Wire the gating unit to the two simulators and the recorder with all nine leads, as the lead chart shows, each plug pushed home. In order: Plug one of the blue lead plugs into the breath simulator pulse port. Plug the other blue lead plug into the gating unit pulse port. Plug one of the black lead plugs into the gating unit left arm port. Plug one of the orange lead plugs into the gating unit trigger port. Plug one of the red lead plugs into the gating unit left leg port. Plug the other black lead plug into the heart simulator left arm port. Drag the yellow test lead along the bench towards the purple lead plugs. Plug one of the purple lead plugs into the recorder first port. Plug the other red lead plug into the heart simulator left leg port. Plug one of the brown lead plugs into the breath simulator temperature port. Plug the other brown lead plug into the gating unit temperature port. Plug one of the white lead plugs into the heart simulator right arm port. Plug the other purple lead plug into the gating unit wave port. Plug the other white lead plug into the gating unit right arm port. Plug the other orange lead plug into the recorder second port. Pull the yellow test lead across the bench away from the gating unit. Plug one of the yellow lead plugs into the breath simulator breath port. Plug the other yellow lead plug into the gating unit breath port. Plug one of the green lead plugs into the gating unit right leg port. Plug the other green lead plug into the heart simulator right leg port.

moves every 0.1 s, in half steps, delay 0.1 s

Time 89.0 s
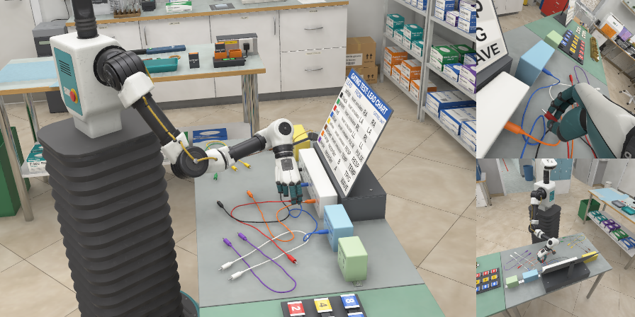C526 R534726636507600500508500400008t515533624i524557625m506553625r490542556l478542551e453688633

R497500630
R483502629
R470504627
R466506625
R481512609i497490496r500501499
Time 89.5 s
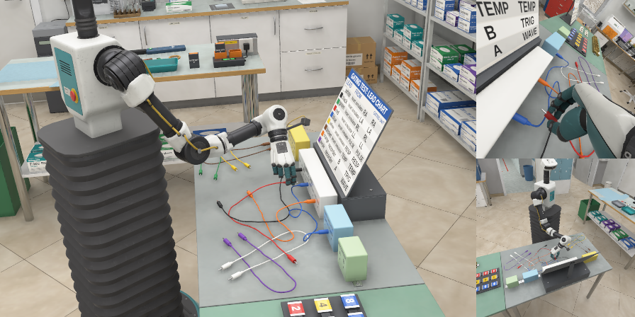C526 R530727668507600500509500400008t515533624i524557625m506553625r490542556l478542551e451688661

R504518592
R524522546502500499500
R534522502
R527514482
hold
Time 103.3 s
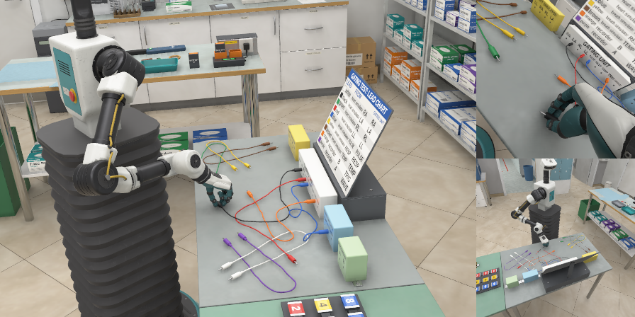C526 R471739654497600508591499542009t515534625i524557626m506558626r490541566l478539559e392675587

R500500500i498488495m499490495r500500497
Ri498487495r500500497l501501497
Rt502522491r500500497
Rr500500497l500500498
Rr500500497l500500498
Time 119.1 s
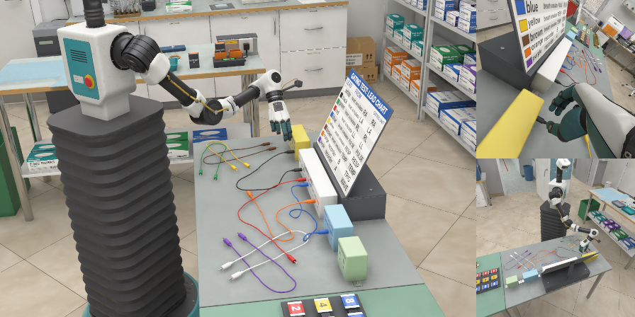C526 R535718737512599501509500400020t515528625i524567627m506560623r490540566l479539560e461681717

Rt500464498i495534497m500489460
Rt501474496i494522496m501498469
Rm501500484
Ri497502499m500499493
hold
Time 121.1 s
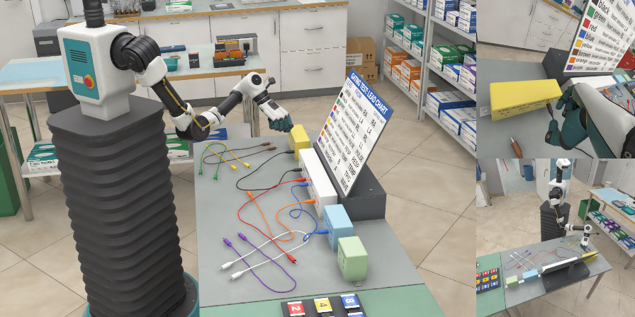C526 R528719745506600508584500446012t517527606i518565607m506543573r490540566l479539559e446693701

R480506507498434501500t501503500r500500501l500500501
R482504510500434500500t500505498i501493497m500500499r500500499l500500499
R485502513500436500500t500501500i500499500m500500501r500500499l500499500
R485502513500436500500
R485500513499436498500r500500501l500500501
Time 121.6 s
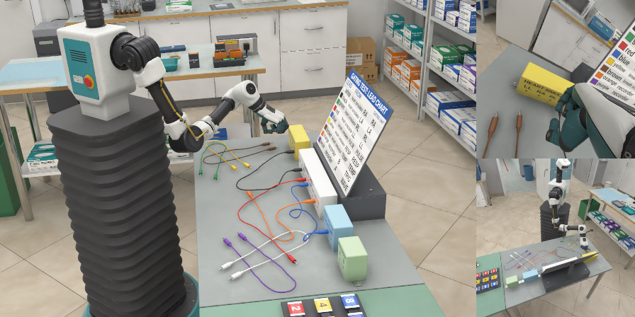C526 R524721747500600508600500499007t517530606i518562607m506543573r490540565l479539559e444695687

R485500513499436498500
R485500516500436500500
R485500516498434501500
R485500516498434501500
R483500514500436500500
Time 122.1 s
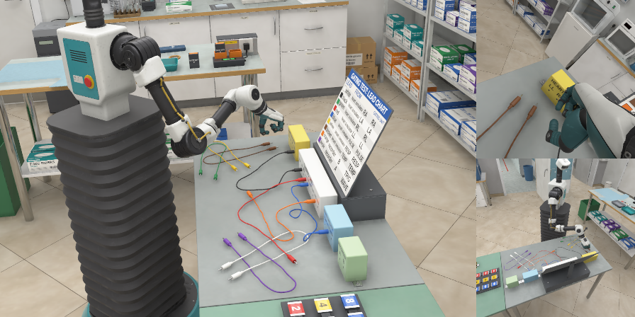C526 R520722750497600506585500553009t517530606i518564608m506544574r490540566l478539560e450691675

R483500514500436500500
R485500516500434500500
R483500517500434500500
R482500519502436499500
R486498515502452499500
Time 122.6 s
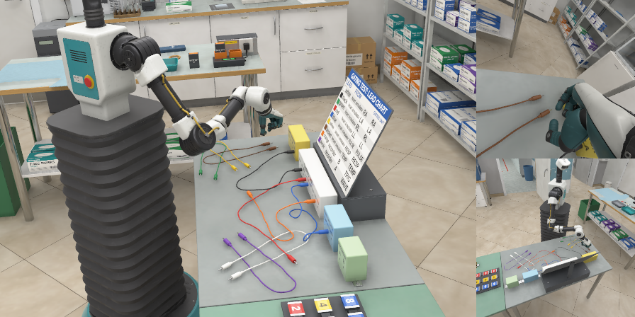C526 R516723754495600502543500590009t517530606i518564608m506544574r490540566l478539560e458686672

R494496508500474500500
hold
hold
hold
hold
hold
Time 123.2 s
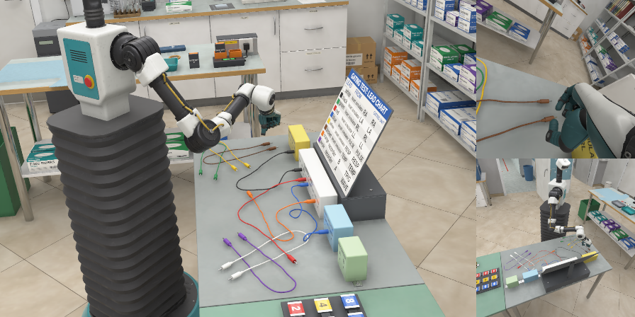C526 R515722755495600502527500596009t517530606i518564608m506544574r490540566l478539560e459685673

R497498503
hold
hold
R498498501
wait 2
R494498505499484498500
R485498513499460498500
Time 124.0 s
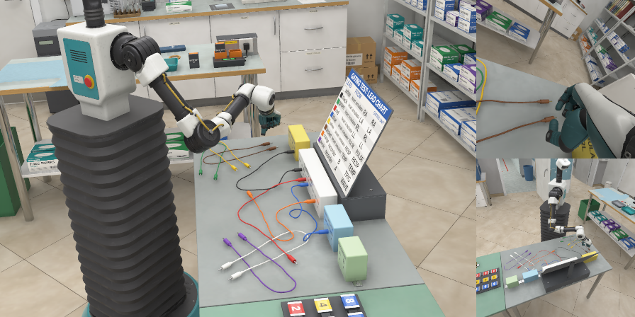C526 R515723755495600502527500596009t517530606i518564608m506544574r490540566l478539560e460685673

R477500523502442499500
R473500526502438499500
R467500532500450500500
R462500536500468500500
R468498528500484500500
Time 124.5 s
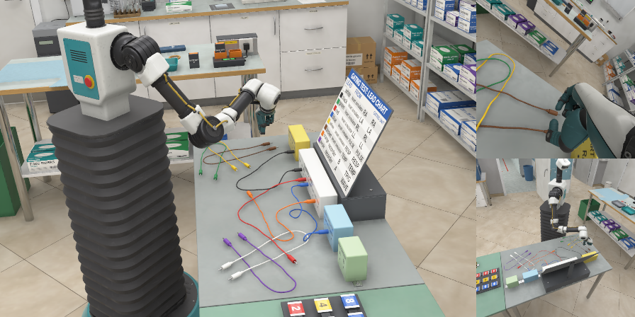C526 R509724761496600500483500599009t517530606i518564608m506544574r490540566l478539560e461686684

R482498513
hold
hold
hold
B500501500
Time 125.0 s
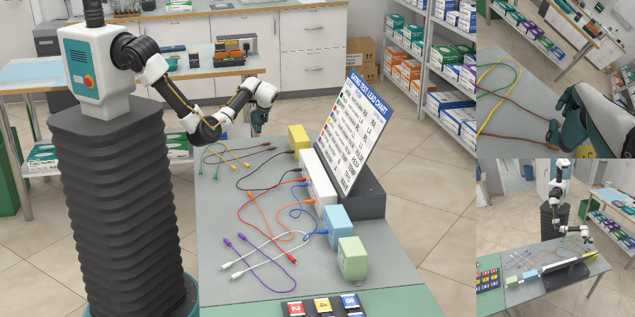C526 R506724764496600499479500598009t517530606i518564608m506544574r490540566l478539560e460687686

B498508500
B495519500
B493531501
B491541501
B489547501
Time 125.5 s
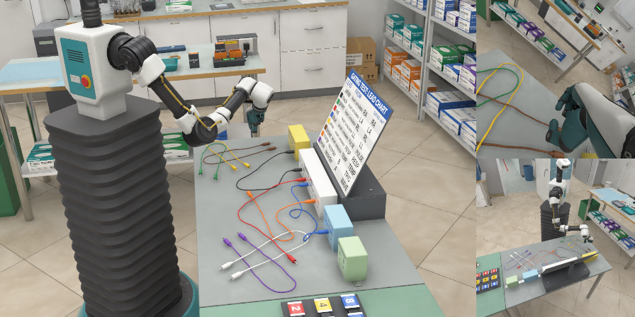C526 R497724768495600500479499598009t517530606i518564608m506544574r490540566l478539560e448687692

B487551501
B488549501
B490544501
B492536500
B494525500
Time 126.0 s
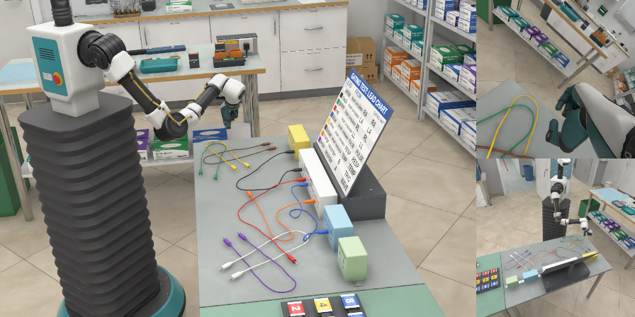C526 R472723779496600499478500598009t517530606i518564608m506544574r490540566l478539560e426687702

B497512500
hold
hold
hold
hold
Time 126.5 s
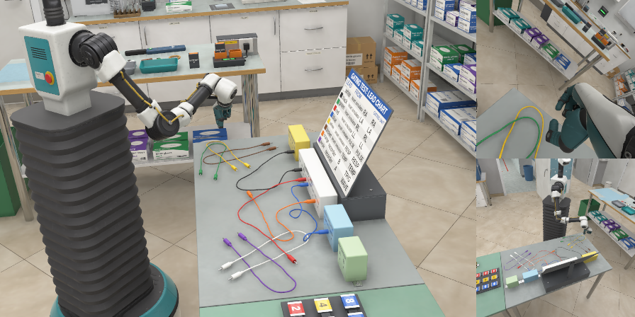C526 R469724780495600500479499598009t517530606i518564608m506544574r490540566l478539560e423687703

hold
hold
hold
hold
R483518493500492500500
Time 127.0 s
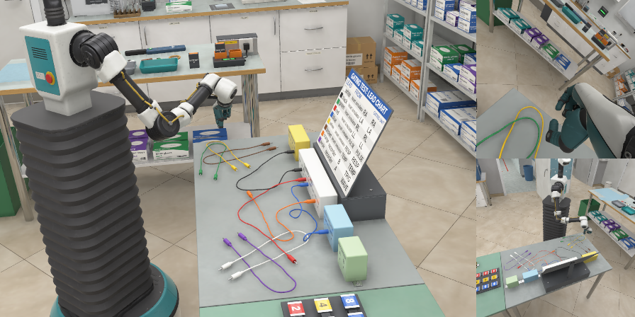C526 R468724781496600499479500598009t517530606i518564608m506544574r490540566l478539560e422687703

R465540488500484500500
R463560487500482500500
R474566491499484498500
R485562495
R493550498500496500500
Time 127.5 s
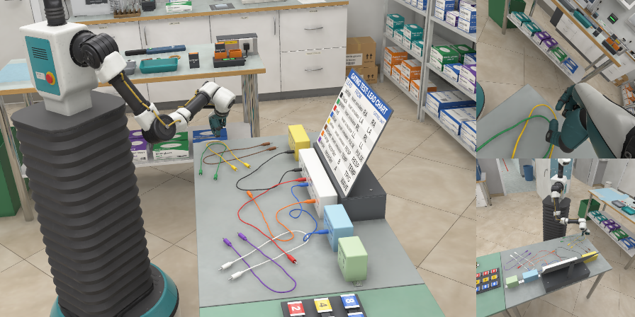C526 R462736779496600499467500594009t517530606i518564608m506544574r490540566l478539560e417690703

R497536500
R497526500
R497514500
hold
hold
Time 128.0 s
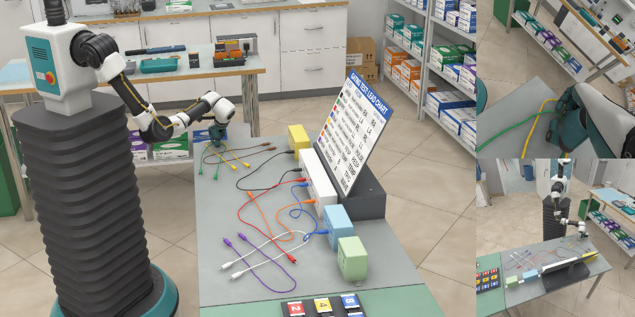C526 R462744778496600499467500594009t517530606i518564608m506544574r490540566l478539560e416691705

Rt500502500i500498500
Rt500505500i501495500
hold
Ri500495500
Rt500502500i500495500
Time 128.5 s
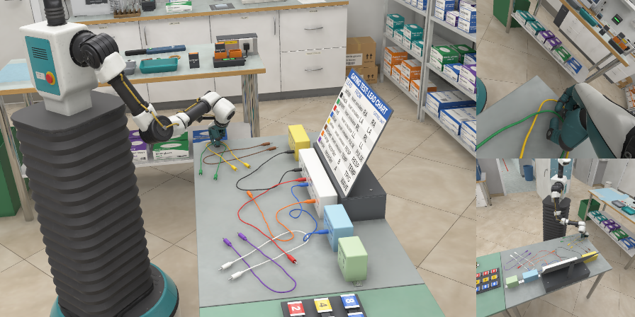C526 R462744778496600499467500594003t517534606i518560608m506544574r490540566l478539560e416691705

Ri500495500
Rt500502500i501494500
Rt500503500i501494499
Rt500503500i501494499
Rt500503500i501495499
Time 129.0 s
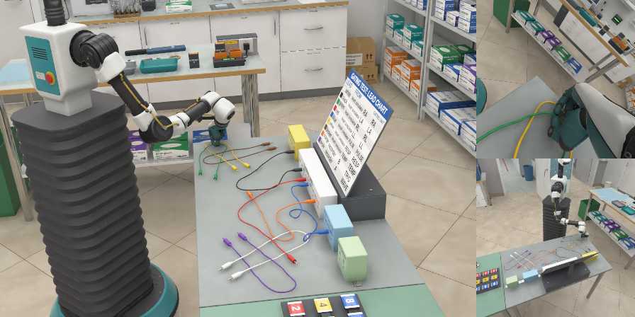C526 R462744778496600499467500594000t517537607i519553608m506544574r490540566l478539560e416691705

Rt500504500i501495498
R497500500t500505499
Rt500501498i500498498
R497500500t500504497i500495497m500500499r500500498l501500499
Rt500507496i501493495m500500497r500500497l501500497
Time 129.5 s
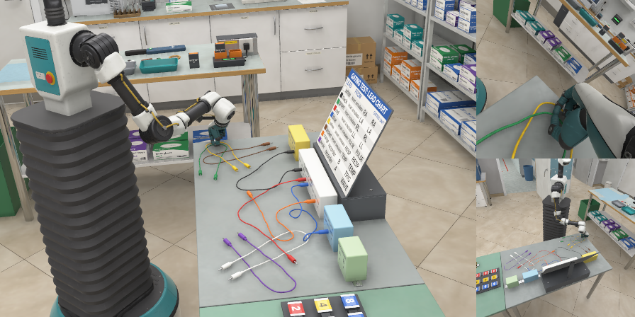C526 R462744778496600499467500594000t518538607i519552608m506544574r490540566l478539560e416691705

Rt501508496i502492495r500500497
Rm500500497r500500497l501500497
Rm500500497r500500497
Rm500500497r500500497l501500498
R499500498m500500497r500500497l500500498
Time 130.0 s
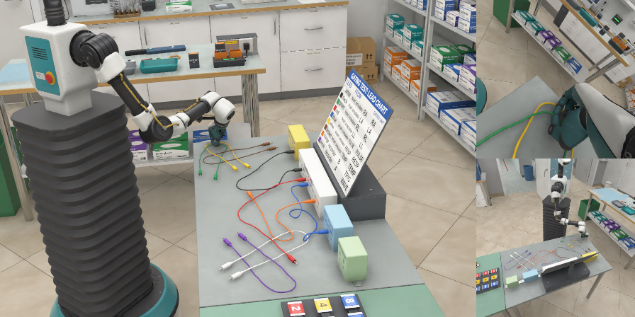C526 R462744778496600499467500594000t518539606i519551608m506544569r490540561l479539555e416691705

Rm500500497l500500498
Rm500500497r500501497l500500498
Rm500500497l500501498
Rm500500497
Rm500501498r499501499l500501499
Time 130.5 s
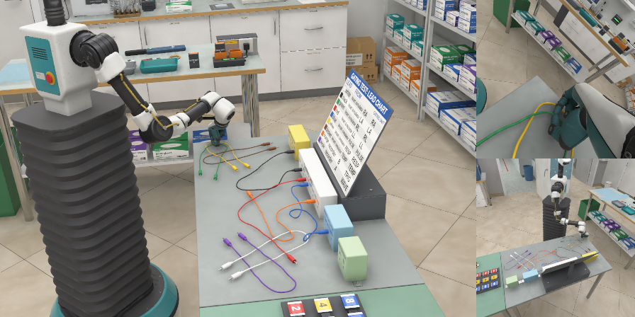C526 R462744778496600499467500594000t518539606i519551608m506544564r491541557l479540552e416691705

Rl500501499
Rm500501499r500501499
Rr500501499l500501499
R499496498r500501499
R499486498r500501499
R500472497499502498500
R502458496
